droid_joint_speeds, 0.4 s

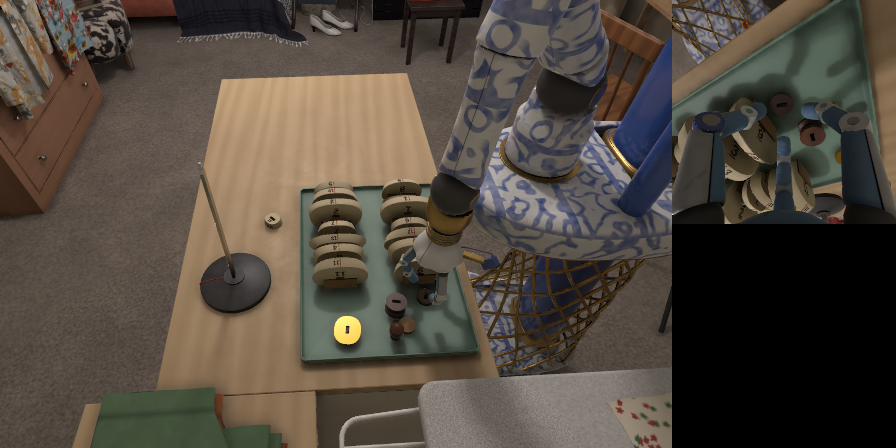R joints -37 34 2 134 -6 12 13, 309 203 68, 0 0 -100, 86 52 0, 47, tips 0 -31 146, 27 15 146, -27 16 146. Torso joints 591. Base. Camera 524 681 803, -4 -66 -75, -100 7 0

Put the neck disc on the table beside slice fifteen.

[-0.01, 0.13, -0.02, -0.03, -0.01, -0.10, 0.00, 0.67, 0.000, 0.000, 0.000, 0.000, 0.000, 0.000, 0.000, 0.000, 0.000, 0.000, 0.000, 0.000, 0.000]
